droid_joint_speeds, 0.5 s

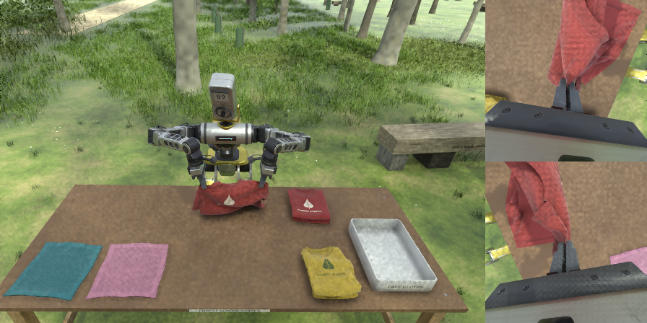R joints 115 25 -95 72 -64 90 -39, 515 -90 955, 5 22 -97, 100 -5 4, 3. L joints 107 38 -83 79 -72 100 -45, 501 175 951, 3 -20 -98, -100 1 -4, 4. Torso joints 227. Base. Camera 1615 49 1803, -84 3 -54, 2 100 2

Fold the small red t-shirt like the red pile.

[0.22, 0.14, 0.15, 0.21, 0.12, 0.14, 0.13, 1.00, 0.24, 0.07, 0.09, 0.06, 0.19, 0.12, 0.11, 0.95, -0.005, 0.000, 0.000, 0.000]
